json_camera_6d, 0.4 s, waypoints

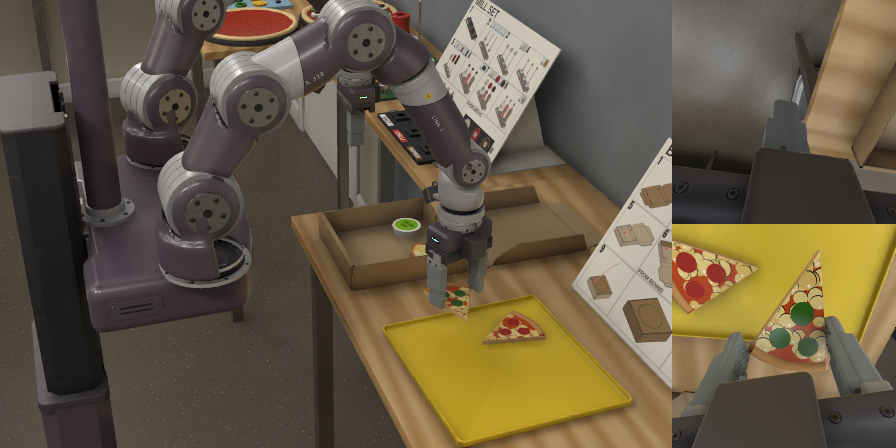R 190 105 1593, 1 88 48, -82 28 -50, 69. L 39 -170 2015, 0 87 49, 29 47 -84, 0. Base. Camera 1896, -1 -87 -49
{"right": {"position": [0.190, 0.105, 1.593], "rotation": [0.576, 0.387, -0.720, -0.817, 0.284, -0.501], "gripper": 0.069}, "left": {"position": [0.039, -0.170, 2.015], "rotation": [0.957, -0.144, 0.250, 0.289, 0.466, -0.837], "gripper": 0.000}, "base": [0.000, 0.000, 0.000]}

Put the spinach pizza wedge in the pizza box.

{"right": {"position": [0.131, 0.057, 1.678], "rotation": [0.926, 0.184, -0.330, -0.378, 0.449, -0.810], "gripper": 0.069}, "left": {"position": [0.039, -0.170, 2.014], "rotation": [0.957, -0.143, 0.251, 0.288, 0.459, -0.840], "gripper": 0.000}, "base": [0.000, 0.000, 0.000]}
